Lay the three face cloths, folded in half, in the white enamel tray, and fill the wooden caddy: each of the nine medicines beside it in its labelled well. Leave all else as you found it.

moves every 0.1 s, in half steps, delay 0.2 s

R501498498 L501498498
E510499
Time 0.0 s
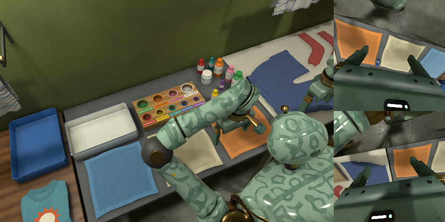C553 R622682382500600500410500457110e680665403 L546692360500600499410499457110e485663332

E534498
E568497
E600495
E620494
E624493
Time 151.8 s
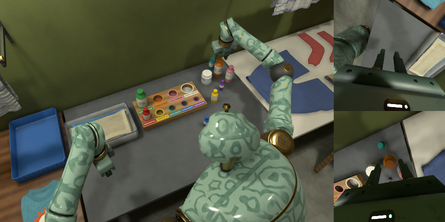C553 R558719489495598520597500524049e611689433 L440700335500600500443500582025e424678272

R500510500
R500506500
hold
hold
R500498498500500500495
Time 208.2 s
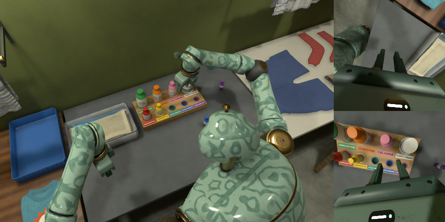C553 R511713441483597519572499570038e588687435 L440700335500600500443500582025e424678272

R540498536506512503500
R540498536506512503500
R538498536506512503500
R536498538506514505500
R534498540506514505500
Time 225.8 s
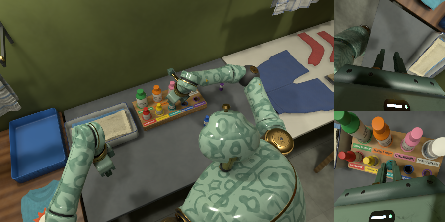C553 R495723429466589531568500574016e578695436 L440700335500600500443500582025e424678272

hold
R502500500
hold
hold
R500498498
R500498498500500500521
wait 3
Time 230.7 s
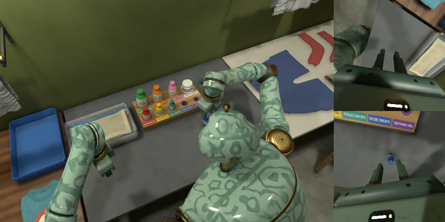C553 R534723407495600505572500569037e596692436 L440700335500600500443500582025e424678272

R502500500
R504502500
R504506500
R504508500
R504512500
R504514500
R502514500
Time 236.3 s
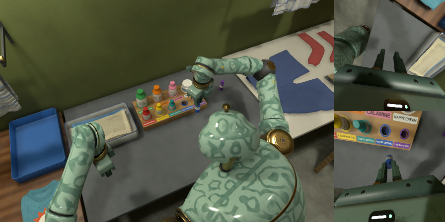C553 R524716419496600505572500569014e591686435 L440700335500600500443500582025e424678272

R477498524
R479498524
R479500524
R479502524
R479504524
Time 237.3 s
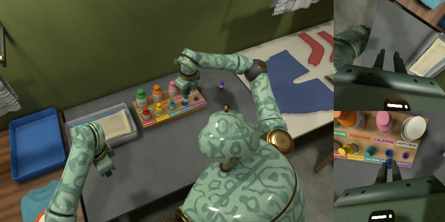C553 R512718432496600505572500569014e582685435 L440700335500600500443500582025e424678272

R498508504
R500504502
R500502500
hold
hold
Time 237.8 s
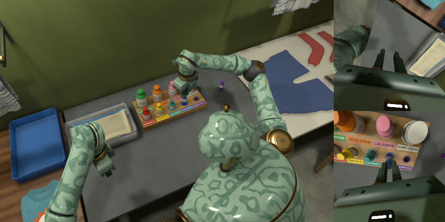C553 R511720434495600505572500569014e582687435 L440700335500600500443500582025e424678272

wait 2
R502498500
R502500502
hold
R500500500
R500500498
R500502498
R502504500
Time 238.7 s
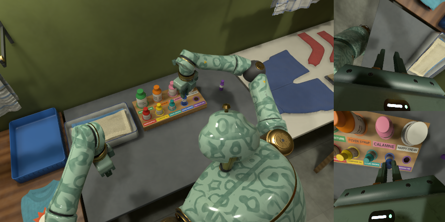C553 R511720434495600505572500569014e582687435 L440700335500600500443500582025e424678272

R502506500
R500508498
R500504498
hold
hold
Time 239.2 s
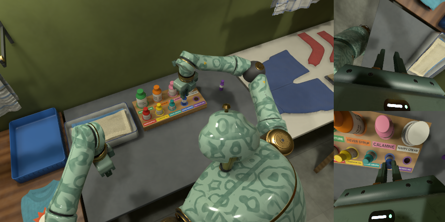C553 R510722434495600505572500569014e582688435 L440700335500600500443500582025e424678272

R502500498
R502504498
R500508500
R500510500
R502512498
R502510498
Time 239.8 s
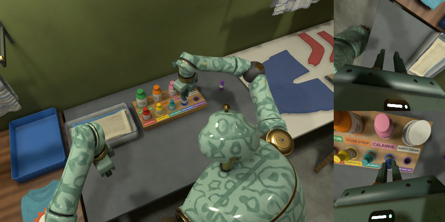C553 R511724434495600505572500569014e582689436 L440700335500600500443500582025e424678272

R500508500
R500504500
hold
R502500498
hold
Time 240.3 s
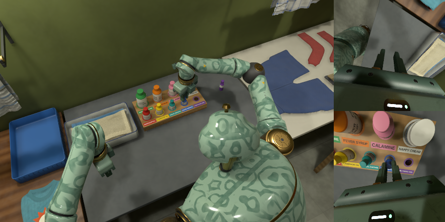C553 R511726434495600505572500569014e582691436 L440700335500600500443500582025e424678272

hold
R500500498500500500523
hold
hold
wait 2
R502498500
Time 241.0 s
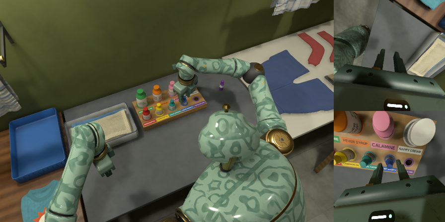C553 R511726434495600505572500569037e582691436 L440700335500600500443500582025e424678272

hold
R502494500
R500488498
R500478498
R500470498
R500470500
R504472500
R517478508500502500500
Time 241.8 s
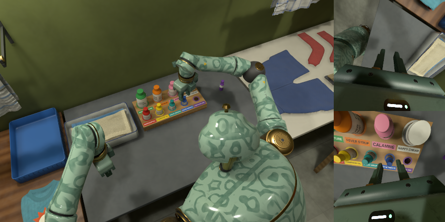C553 R511721434495600505572500569037e582687435 L440700335500600500443500582025e424678272

R531486515
R544492523500504500500
R552494526500506500500
R550496525500508500500
R546498523500510500500
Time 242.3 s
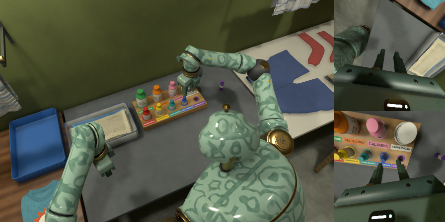C553 R518717438495600505574500567037e590686435 L440700335500600500443500582025e424678272

R544500523500512498500
R544500525500512498500
R544500525500512500500
R544500523500512500500
R544502523500514500500
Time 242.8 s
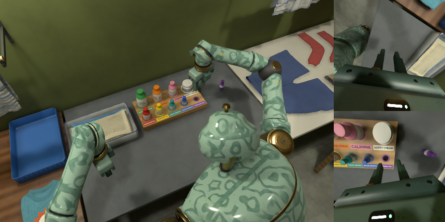C553 R530717445496600505580500560037e601687434 L440700335500600500443500582025e424678272

R544502525500514500500
R544502525500514498500
R544502523502512498500
R542504523502512500500
R542504523500512500500
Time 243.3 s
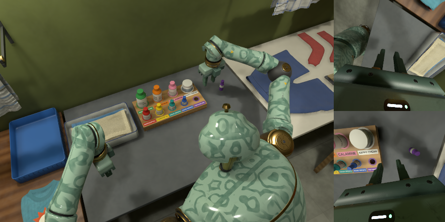C553 R542718452497600506587500549037e611688433 L440700335500600500443500582025e424678272

R542506525500510500500
R540508522500508500500
R536512520500506500500
R532514517500504498500
R529514515
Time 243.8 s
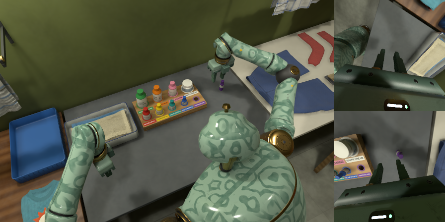C553 R553720458497600506591500540037e619691431 L440700335500600500443500582025e424678272

R523510512500502500500
R513506507
R508504503
R504502500
hold
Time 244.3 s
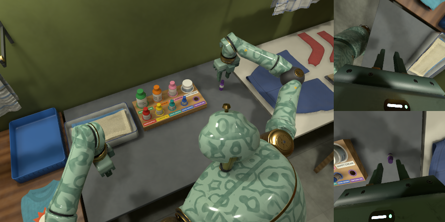C553 R559724462497600506592500539037e622693430 L440700335500600500443500582025e424678272

hold
R500500500
R500502500
R502506500
R502510500
R500512498
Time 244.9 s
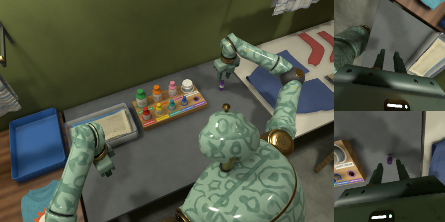C553 R559725462497600506592500539037e622693430 L440700335500600500443500582025e424678272

R500514498
R502514500
R502514500
R500512498
R500512498
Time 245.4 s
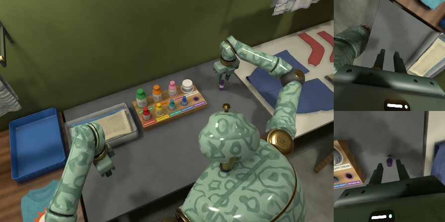C553 R559728462497600506592500539037e623695429 L440700335500600500443500582025e424678272

R502508498
R502504498
hold
hold
hold
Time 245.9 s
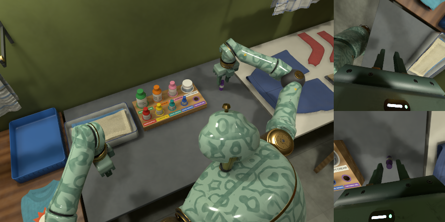C553 R559731462497600506592500539037e623696429 L440700335500600500443500582025e424678272

R500498500500500500496
hold
R500500498500500500496
hold
R500498500502500500496
hold
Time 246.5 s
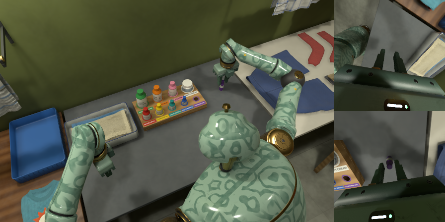C553 R559731462497600506592500539029e623696429 L440700335500600500443500582025e424678272

R502498498500500500496
hold
R500498500500500500496
R500498500
R500500498500500500496
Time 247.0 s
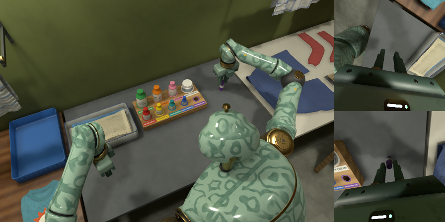C553 R559731462497600507592500539017e623696429 L440700335500600500443500582025e424678272

hold
R502500498500500500496
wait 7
R500496500
R500492500
R500486498
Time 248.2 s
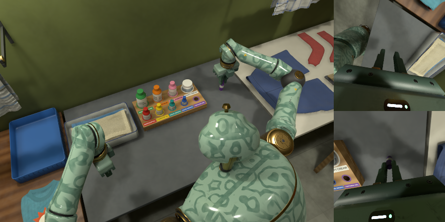C553 R559731462497600507592500539014e623696429 L440700335500600500443500582025e424678272

R500480498
R500474498
R500472498
R496468496
R493466493500498500500
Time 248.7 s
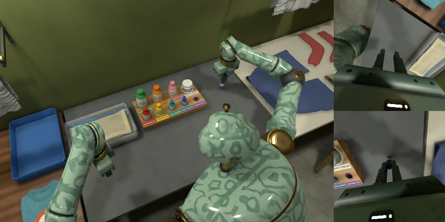C553 R559726462497600507592500539014e622694429 L440700335500600500443500582025e424678272

R485468488500496500500
R480472484
R476478481500496500500
R476486481500496500500
R474494481500496500500
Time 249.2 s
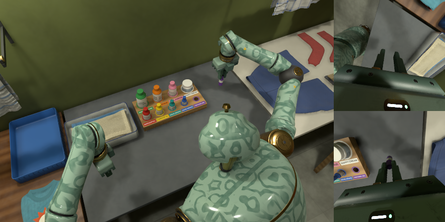C553 R555718459498600507591500540014e618690430 L440700335500600500443500582025e424678272

R474496481500494502500
R472496481500494502500
R470496479500494500500
R470498479500494500500
R470498479500494500500
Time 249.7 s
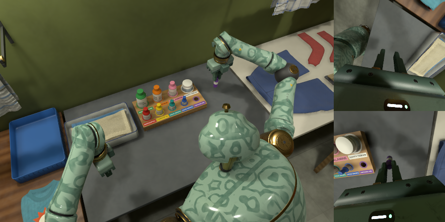C553 R548717454497600506589500545014e613688432 L440700335500600500443500582025e424678272

R470498479500494500500
R468498479500494500500
R468498479500494502500
R470498479500494502500
R470500477500494500500
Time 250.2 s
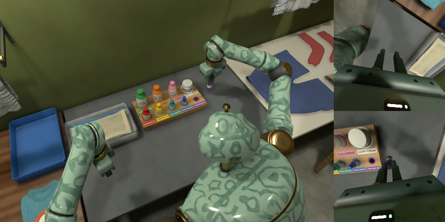C553 R539717449497600506587499550014e607687434 L440700335500600500443500582025e424678272

R470502479500496500500
R470502479500496500500
R470502481500496500500
R474504483
R479506486500498502500
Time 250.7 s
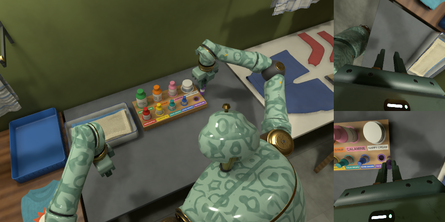C553 R531717443497600506584499554014e599687435 L440700335500600500443500582025e424678272

R485508490
R489510493
R494508495
R498506498
hold
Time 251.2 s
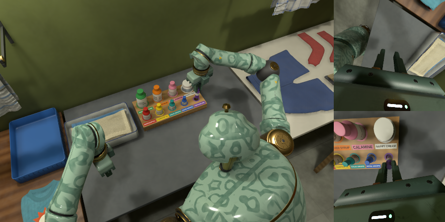C553 R526720440496600506583500555014e596688436 L440700335500600500443500582025e424678272

hold
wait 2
R500500500
hold
R500502500
R500502498
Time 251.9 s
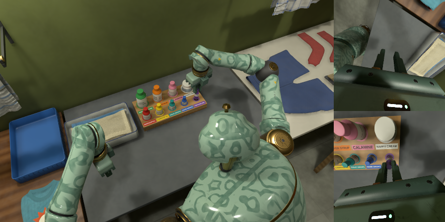C553 R525721440496600506583500555014e596689436 L440700335500600500443500582025e424678272

R500502498
R500504500
R502508500
R502508498
R500508498
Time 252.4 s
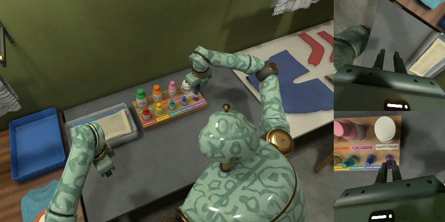C553 R525722440496600506583500555014e596690436 L440700335500600500443500582025e424678272

R500504498
hold
hold
R502500498
R500504500
R500508500
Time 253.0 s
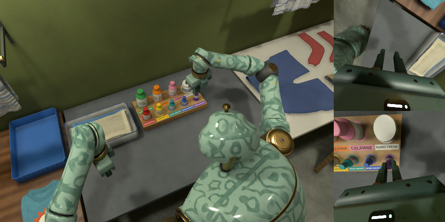C553 R525724440496600506583500555014e596691436 L440700335500600500443500582025e424678272

R500510498
R502510498
R502510500
R500508500
R500506498
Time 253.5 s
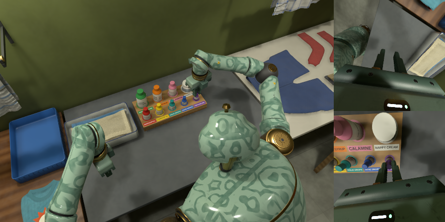C553 R525727440496600506583500555014e597692436 L440700335500600500443500582025e424678272

hold
hold
R502498500500500500526
hold
hold
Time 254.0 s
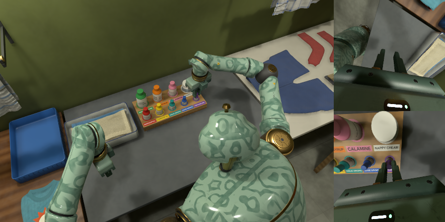C553 R525727440496600506583500555016e597693436 L440700335500600500443500582025e424678272

hold
hold
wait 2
R500496498
R500492498
R500484498
